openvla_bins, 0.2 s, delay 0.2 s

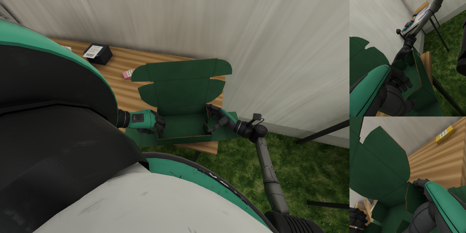R 134 9 603, -99 15 8, -7 -80 60, 96, tips 30 -27 114, 22 119 116, 4 120 117, -13 120 113, -26 110 98. L -75 61 551, 31 41 86, -93 30 20, 24, tips 15 -26 124, 21 -65 125, 4 -65 125, -12 -64 121, -28 -66 110. Base. Head 35 59. Camera 1368, -3 -49 -87

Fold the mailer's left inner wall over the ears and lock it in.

128 128 128 128 128 128 255 128 128 128 128 128 128 128 128 128 128 127 128 128 128 128 103 132 125 134 145 107 63 128 127 128 128 128 128 128 128 128 128 128 128 128 128 128 128 128 128 128 128
